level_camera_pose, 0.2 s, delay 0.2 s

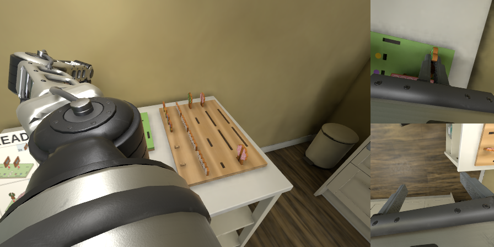R 305 172 113, 0 100 0, -44 0 90, 110. L -452 422 568, -36 93 -11, -29 0 96, 8. Base. Head 64 39. Camera 519, 0 63 78, 100 0 0
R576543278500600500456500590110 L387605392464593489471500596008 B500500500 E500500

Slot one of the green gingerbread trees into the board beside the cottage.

L387607392464593489471500596000
